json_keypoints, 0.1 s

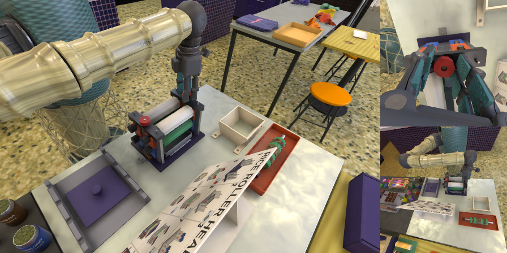R 648 45 1034, 0 1 -100, 81 -59 0, 38. Base. Camera 914 -418 1432, -32 60 -73, 86 51 5
{"arm": {"points": [648.3, 44.0, 1154.4, 625.1, 61.9, 1034.5, 671.8, 28.1, 1034.3]}, "base": [0.0, 0.0, 0.000]}

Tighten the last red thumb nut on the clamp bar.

{"arm": {"points": [648.7, 43.9, 1154.2, 640.8, 50.9, 1034.3, 656.9, 39.0, 1034.2]}}
